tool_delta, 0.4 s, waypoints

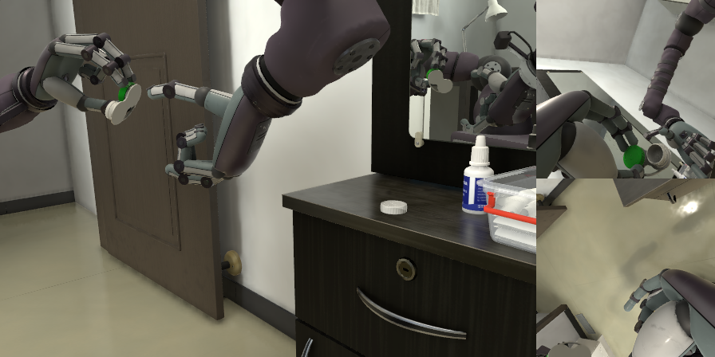R -122 69 582, -90 1 43, 9 98 17, 54, tips 15 -7 140, 15 89 140, 6 35 80, -9 32 70, -23 32 62. L -193 20 652, 90 33 -27, -22 90 38, 23, tips 15 -23 139, 24 -60 140, 6 -61 140, -9 -37 57, -23 -35 52. Camera 789, -1 21 98, 100 4 0

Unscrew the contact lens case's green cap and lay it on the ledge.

R508508502502500460499t500501499i500501500m500500501r500500501l500500500 L501510513465506490485t500488497i499505499m500506498r500500500l500501500
